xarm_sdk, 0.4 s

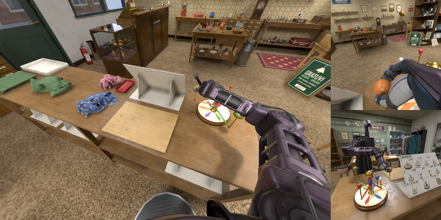R 652 -310 179, 66 26 -70, 37 -93 0, 30, tips 13 18 104, 20 60 105, 6 61 106, -9 36 47, -18 35 43. Base. Head -10 47. Camera 130 -17 590, 67 -12 -73, -17 -98 0
arm.set_servo_cartesian([652.3, -310.2, 179.0, 179.7, -45.4, 21.7])
arm.set_gripper_position(320)
arm.move_thumb(12.6, 17.7, 104.2)
arm.move_index(20.2, 60.3, 105.1)
arm.move_middle(5.6, 61.0, 105.6)
arm.move_ring(-8.8, 35.8, 47.5)
arm.move_little(-18.2, 34.7, 43.0)
base.move(0.0, 0.0, 0.0)
head.move(-10.0, 47.0)

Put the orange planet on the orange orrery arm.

arm.set_servo_cartesian([653.7, -310.2, 179.1, 179.8, -45.3, 21.6])
arm.set_gripper_position(176)
arm.move_thumb(12.6, 18.0, 104.2)
arm.move_index(20.3, 60.2, 105.1)
arm.move_middle(5.5, 60.4, 105.5)
arm.move_ring(-9.0, 35.9, 47.3)
arm.move_little(-17.9, 34.8, 43.0)
base.move(0.0, -0.1, 0.0)
